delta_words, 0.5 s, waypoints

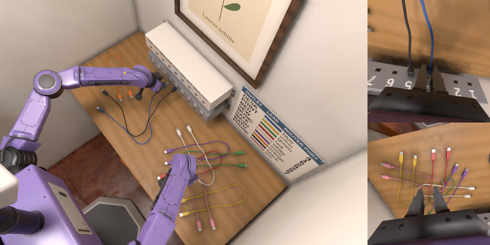R 25 1047 231, 8 99 7, -63 0 78, 26. L -89 1100 677, 38 87 32, -63 0 77, 14. Base. Camera 1220, 1 91 40, 100 -1 0

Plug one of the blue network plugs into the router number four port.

R right 0 L right 18 up 1 away 15 tipaway 0 close 14 B500500500
